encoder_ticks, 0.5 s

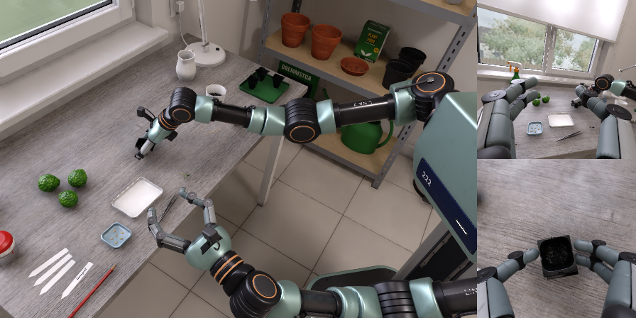R joints 59 16 38 0 -67 105, 773 -454 24, 47 -23 -85, -45 -89 0, 49, tips 0 -34 133, 12 32 133, -12 32 133. L joints 41 -13 71 71 -53 29, 729 -62 246, 54 -83 12, -84 -53 11, 58, tips 0 38 146, 12 -37 147, -12 -37 147. Torso joints 543. Camera 769 394 860, -23 -66 -71, -97 22 12
2722,2228,2479,2050,1288,3244,49,0,-34,133,12,32,133,-12,32,133,2516,1897,2854,2853,1448,2376,58,0,38,146,12,-37,147,-12,-37,147,543

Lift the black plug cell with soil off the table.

2722,2228,2479,2050,1288,3244,34,0,-36,133,12,23,131,-12,17,131,2515,1897,2854,2853,1448,2376,58,0,38,146,12,-37,147,-12,-37,147,543
